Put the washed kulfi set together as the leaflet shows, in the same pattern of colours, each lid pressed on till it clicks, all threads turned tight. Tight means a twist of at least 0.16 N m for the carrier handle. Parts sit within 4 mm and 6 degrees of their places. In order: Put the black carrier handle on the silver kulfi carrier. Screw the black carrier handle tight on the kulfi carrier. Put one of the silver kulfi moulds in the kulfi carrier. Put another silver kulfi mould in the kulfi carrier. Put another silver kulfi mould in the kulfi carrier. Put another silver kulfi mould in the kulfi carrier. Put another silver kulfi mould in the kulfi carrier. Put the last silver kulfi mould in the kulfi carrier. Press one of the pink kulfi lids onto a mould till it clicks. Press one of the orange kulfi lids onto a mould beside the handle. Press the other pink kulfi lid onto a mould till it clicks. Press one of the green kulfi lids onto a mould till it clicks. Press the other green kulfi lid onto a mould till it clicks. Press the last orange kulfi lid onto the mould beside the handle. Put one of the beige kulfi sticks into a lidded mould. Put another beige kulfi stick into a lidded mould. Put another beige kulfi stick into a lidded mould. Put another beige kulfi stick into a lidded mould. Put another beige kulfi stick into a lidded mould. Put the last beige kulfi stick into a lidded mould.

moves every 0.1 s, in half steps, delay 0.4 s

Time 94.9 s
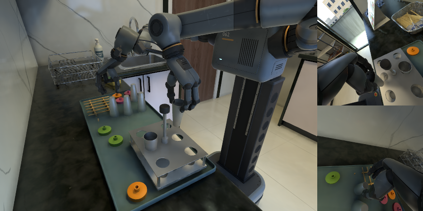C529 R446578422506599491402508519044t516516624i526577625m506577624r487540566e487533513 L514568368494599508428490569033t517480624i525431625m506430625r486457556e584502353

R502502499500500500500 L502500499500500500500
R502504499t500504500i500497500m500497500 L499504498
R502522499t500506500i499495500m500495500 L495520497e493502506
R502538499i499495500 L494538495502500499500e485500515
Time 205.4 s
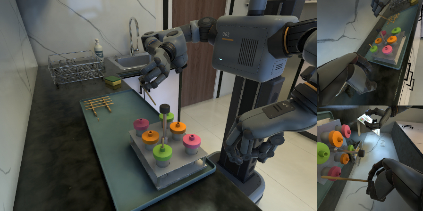C529 R486553373419547465530481407000t517538607i524552609m506544565r487542558e487544496 L546571319500600501599500490030t516477624i526430624m506430624r487460566e651506347

R585512434480494531500e544520421
R554536457484496523500e532520453
R524546483489498513500
R505528496495498506500
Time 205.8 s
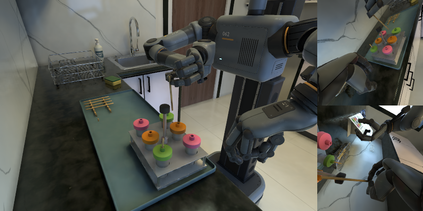C529 R507544357412519457538475411000t517538607i524552609m506544565r487542558e493549475 L546571319500600501599500490030t516477624i526430624m506430624r487460566e651506347

hold
hold
hold
R500502508482500487500
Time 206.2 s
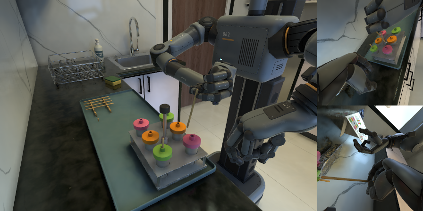C529 R520549347411498454545472415000t517538607i524552609m506544565r487542558e500553463 L546571319500600501599500490030t516477624i526430624m506430624r487460566e651506347

R498502515466500476500
R499502511476500482500
hold
R500500500498500499500
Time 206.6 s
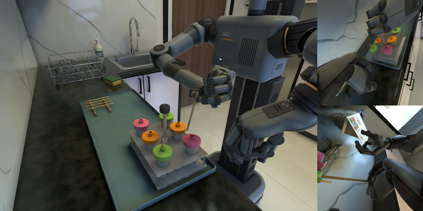C529 R520550347412497453546472416000t517538607i524552609m506544565r487542558e501553463 L546571319500600501599500490030t516477624i526430624m506430624r487460566e651506347

hold
hold
R499498502
R499498504
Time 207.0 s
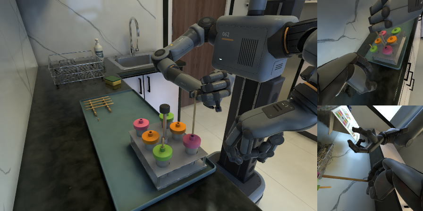C529 R520550349412500453542453422000t517538607i524552609m506544565r487542558e502559464 L546571319500600501599500490030t516477624i526430624m506430624r487460566e651506347

R499500502
R499504502t502503499i500496498m500501500r500501500
R500506500
R500508500
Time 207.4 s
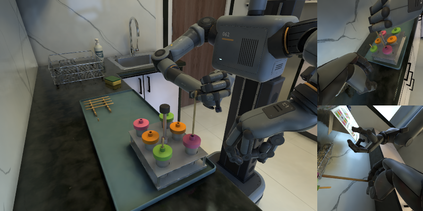C529 R520550349412500453541453422000t517538607i524552609m506544565r487542558e502559464 L546571319500600501599500490030t516477624i526430624m506430624r487460566e651506347

R500512500
R500512500
hold
R500506500
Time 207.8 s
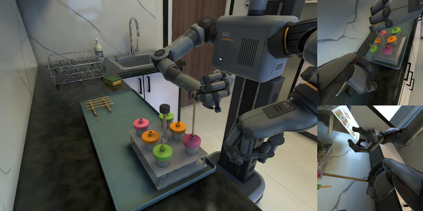C529 R519551349412500453541453422000t517538607i524552609m506545565r487542558e502559465 L546571319500600501599500490030t516477624i526430624m506430624r487460566e651506347

hold
hold
R500488500
R500478500e495486497
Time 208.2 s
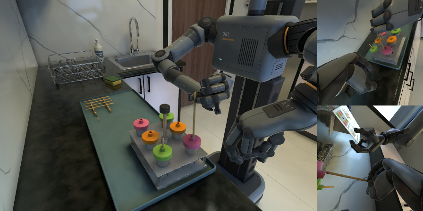C529 R520552350412500453541453422000t517538607i524552609m506545565r487542558e502560465 L546570319500600501599500490030t516477624i526430624m506430624r487460566e651506347

R500480500
hold
hold
hold
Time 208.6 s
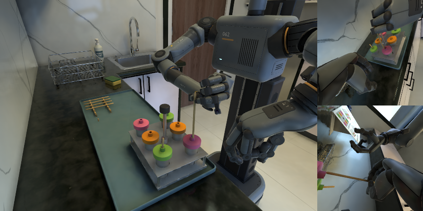C529 R520552350412500453541453422000t517538607i524552609m506545565r487542558e502560465 L546571319500600501599500490030t516477624i526430624m506430624r487460566e651506347

hold
R501506498515500500500
R501510498525500501500
R502506499519500501500
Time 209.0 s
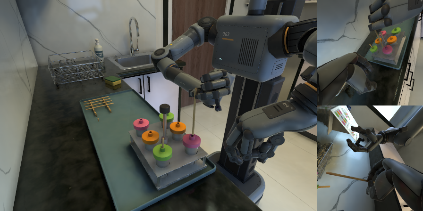C529 R520550349412500453541453422000t517538607i524552609m506545565r487542558e502558465 L546571319500600501599500490030t516477624i526430624m506430624r487460566e651506347

hold
hold
R499500498
R499502498
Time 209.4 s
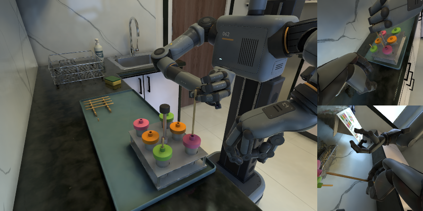C529 R520551349412504453541460418000t517538607i524552609m506545565r487542558e501557464 L546571319500600501599500490030t516477624i526430624m506430624r487460566e651506347

R499506498
R500510500
R500510500
R500510500
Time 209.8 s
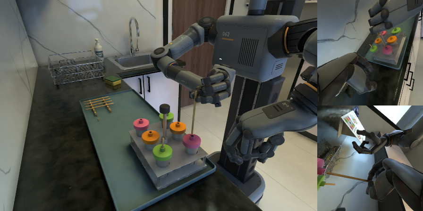C529 R520551349412506454541463417000t517538607i524552609m506545565r487542558e501557464 L546571319500600501599500490030t516477624i526430624m506430624r487460566e651506347

R501508502
hold
R500500500
hold
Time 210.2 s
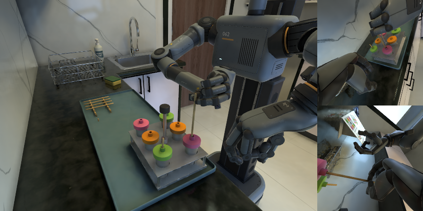C529 R520553349412506454541463417000t517538607i524552609m506545565r487542558e502558464 L546571319500600501599500490030t516477624i526430624m506430624r487460566e651506347

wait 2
R501522502
R501546504498500501500
R501560504499500498500e506518505
R501564502501500496500
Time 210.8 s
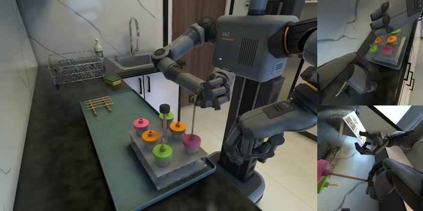C529 R520554349412506454541463417000t517538607i524552609m506545565r487542558e502558464 L546571319500600501599500490030t516477624i526430624m506430624r487460566e651506347

R500562500
R500560500501500498500
R500546500
R500530500
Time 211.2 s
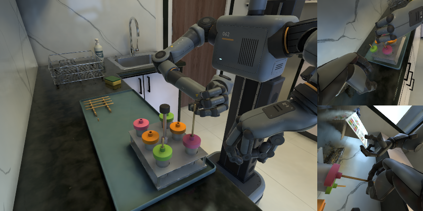C529 R520562349412506453541462417000t517538607i524552609m506545565r487542558e503561465 L546571319500600501599500490030t516477624i526430624m506430624r487460566e651506347

R498514501
hold
hold
R500500500
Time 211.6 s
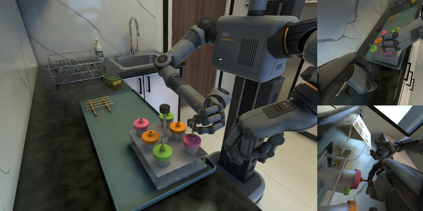C529 R520575349412508454540462417000t517538607i524552609m506545565r487542558e505566466 L546571319500600501599500490030t516477624i526430624m506430624r487460566e651506347

Rt501502499i500497498
Rt500501500i500499499
R500502500t500499500i500501500
Rt500498500i500502500
Rt500497500i500502500
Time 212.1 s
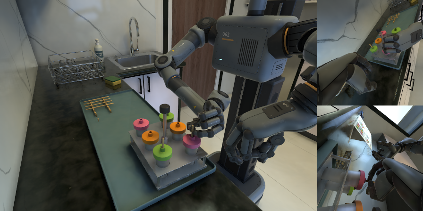C529 R520577349412508454541462417000t517538607i524552609m506545565r487542558e506566466 L546571319500600501599500490030t516477624i526430624m506430624r487460566e651506347

Rt500497500i500503500
R501494502t500495500i501507500m500499504r500499504
R501470502502500499500t500497500m500500506r500499505e491484498
R495444504503500497500m500500506r500499505e482474503
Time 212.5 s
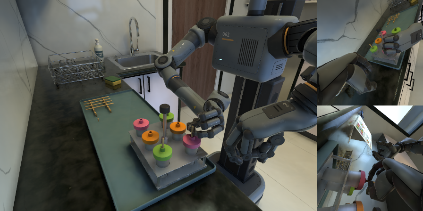C529 R520577349412508454541462417000t517537607i524553609m506545565r487542558e506567466 L546571319500600501599500490030t516477624i526430624m506430624r487460566e651506347

R476422519509502487500t500499500m500500506r500499505e470470519
R455418538517502479500r500499504e458464541
R431436555520502475500e452462564
R414462569520502475500m500500501e453464582
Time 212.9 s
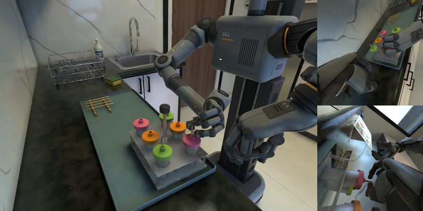C529 R520574349412508454540463417002t517533607i525559609m506544568r487542561e505565466 L546571319500600501599500490030t516477624i526430624m506430624r487460566e651506347

R407486573520502475500m500500501e458466593
R406498571522502475500e465462595
R408510570522504475500e474458591
R406516571522504475500e482454590
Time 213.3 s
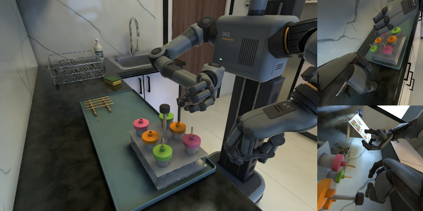C529 R511559357414525456535467412004t517532607i525561609m506544574r487540566e497558475 L546571319500600501599500490030t516477624i526430624m506430624r487460566e651506347

R406522571522504475500e490452586
R407526568520504475500e496448578
R407530568519504474500
R405530567521502473500
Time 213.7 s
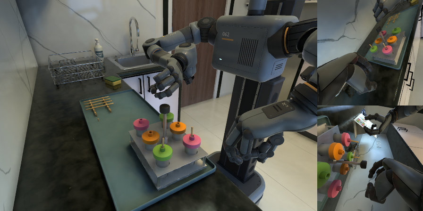C529 R490559373420547463528475407004t517532607i525561609m506544575r487540566e489549495 L546571319500600501599500490030t516477624i526430624m506430624r487460566e651506347

R407534566522502475500
R409538566522504475500
R409540566521504473500
R409542566521504473500
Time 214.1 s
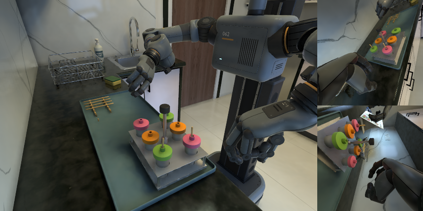C529 R471566389430566474522485404004t517532607i525561609m506544575r487540566e488538513 L546571319500600501599500490030t516477624i526430624m506430624r487460566e651505347

R410544563522504475500
R412546563522502475500
R412552563522502475500
R413554560522504475500
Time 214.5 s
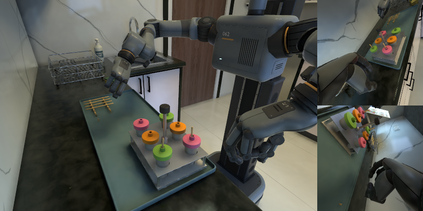C529 R451574404444582487518497402004t517532607i525561609m506544575r487540566e489528520 L546571319500600501599500490030t516477624i526430624m506430624r487460566e651505347

R417560559520504475500
R424562553520502475500
R447558538516502483500
R468548520510502491500
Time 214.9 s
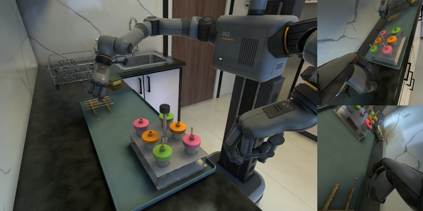C529 R432585419460592502517509402004t517532607i525561609m506544575r487540566e488526517 L546571319500600501599500490030t516477624i526430624m506430624r487460566e651505347

R486528510505502496500
hold
hold
hold
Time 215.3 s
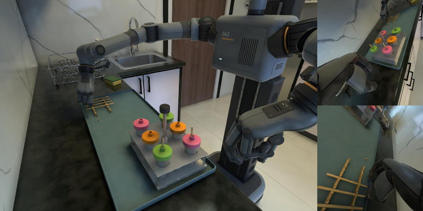C529 R417598430478596515518519403004t517532607i525561609m506544575r487540566e486533503 L546571319500600501599500490030t516477624i526430624m506430624r487460566e651505347

R498512499
R495522497
R497524497
R499518498
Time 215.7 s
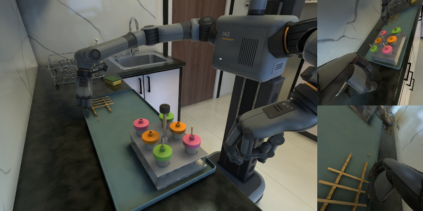C529 R416602432480596517517521404004t517532607i525561609m506544575r487540566e486535500 L546571319500600501599500490030t516477624i526430624m506430624r487460566e651505347

hold
hold
hold
Rt500505500i499495500
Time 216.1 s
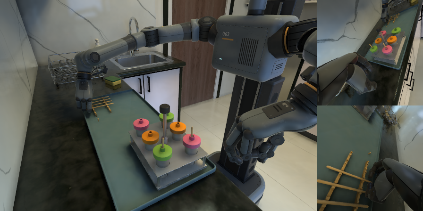C529 R415605431480596517517521404004t517532607i525561609m506544575r487540566e486537498 L546571319500600501599500490030t516477624i526430624m506430624r487460566e651505347

hold
Ri499495500
Rt500503500i499495499
Rt500502500i499495499
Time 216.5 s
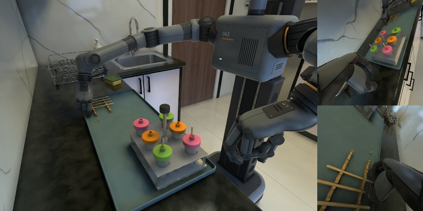C529 R415606431479596517517521404004t517532607i525561609m506544575r487540566e486537498 L546571319500600501599500490030t516477624i526430624m506430624r487460566e651505347

Rt500503500i499495500
Rt501500499i500499499
Rt501502498i500498498m500500498r500500498
Ri500498497m500500497r500500497
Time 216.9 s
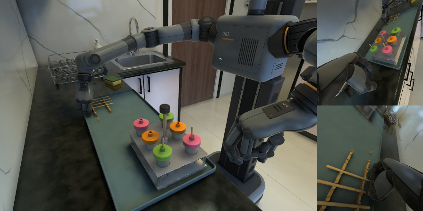C529 R415606431479596517517521404000t517537607i525554609m506544575r487540566e486537498 L546571319500600501599500490030t516477624i526430624m506430624r487460566e651505347

Rt501503499i500497498
Rm500500497r500500497
Rm500500497r500500497
Rm500500497
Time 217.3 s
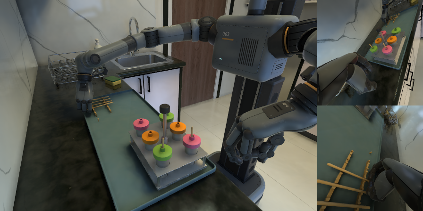C529 R415606431479596517517521404000t517537607i524552609m506544574r487540565e486537498 L546571319500600501599500490030t516477624i526430624m506430624r487460566e651505347

R505486496i500496498m500500497r500500497
R512462492495498506500e496472528
R527440478490498515500m500500497r500501498
R550430456482496524500
